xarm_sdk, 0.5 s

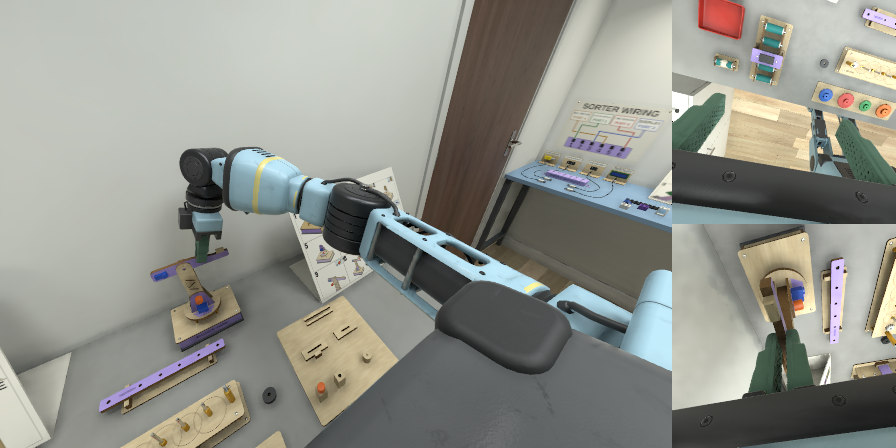R 627 -50 207, 2 34 -94, -100 3 -1, 7. L 373 400 418, 0 0 -100, 0 -100 0, 110. Base. Head -37 35. Camera 116 -53 579, 66 -49 -57, -60 -80 0
right.set_servo_cartesian([627.4, -50.4, 207.4, -179.4, 19.6, -91.7])
right.set_gripper_position(52)
left.set_servo_cartesian([373.1, 400.2, 418.1, 180.0, -0.2, 0.0])
left.set_gripper_position(850)
base.move(0.0, 0.0, 0.0)
head.move(-36.7, 34.9)

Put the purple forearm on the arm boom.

right.set_servo_cartesian([626.5, -50.8, 203.1, -179.4, 19.6, -91.7])
right.set_gripper_position(3)
left.set_servo_cartesian([373.2, 400.3, 417.7, 180.0, -0.2, 0.0])
